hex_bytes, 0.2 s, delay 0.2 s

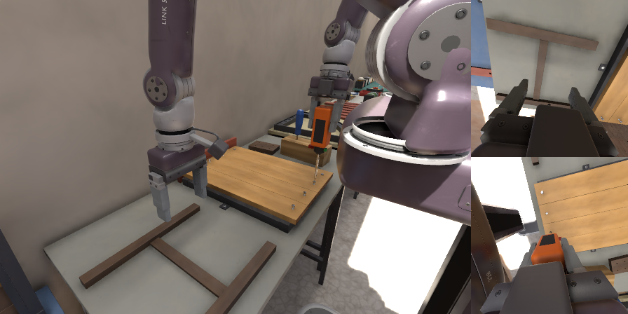R 232 182 601, -12 98 -16, -78 0 63, 46. L -106 272 385, 0 100 1, 61 0 79, 84. Base. Camera 406, 0 41 91, 100 1 0

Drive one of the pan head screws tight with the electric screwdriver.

7EF7FA82C8008008009D98008008008008008001C5800800800
